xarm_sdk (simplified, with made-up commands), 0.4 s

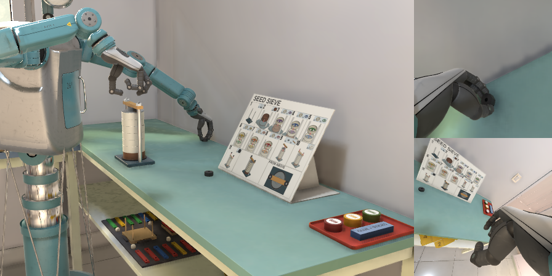R 410 -400 1099, 0 0 -100, 100 1 0, 21, tips 16 21 106, 17 72 107, 6 44 74. L 593 521 790, 0 -1 -100, -66 -75 0, 25, tips 15 -26 124, 24 -67 125, 7 -66 125. Base. Camera 647 -1715 1273, -2 98 -21, 100 2 0
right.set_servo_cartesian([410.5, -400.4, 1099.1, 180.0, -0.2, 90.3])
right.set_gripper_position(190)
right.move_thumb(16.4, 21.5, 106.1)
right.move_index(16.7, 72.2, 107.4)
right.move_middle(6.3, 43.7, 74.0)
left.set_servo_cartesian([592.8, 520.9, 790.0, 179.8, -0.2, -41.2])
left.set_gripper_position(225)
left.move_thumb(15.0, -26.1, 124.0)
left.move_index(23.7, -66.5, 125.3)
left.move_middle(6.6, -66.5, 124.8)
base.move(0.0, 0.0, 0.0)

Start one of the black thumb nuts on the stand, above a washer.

right.set_servo_cartesian([410.3, -400.4, 1099.3, 179.9, -0.2, 90.3])
right.set_gripper_position(194)
right.move_thumb(16.0, 20.9, 106.9)
right.move_index(16.0, 72.3, 107.3)
right.move_middle(6.3, 43.7, 74.1)
left.set_servo_cartesian([577.5, 519.1, 837.6, 179.8, -0.2, -39.8])
left.set_gripper_position(93)
left.move_thumb(16.1, -37.8, 121.2)
left.move_index(22.9, -61.4, 124.1)
left.move_middle(6.5, -61.5, 123.1)
base.move(0.0, -0.1, 0.0)
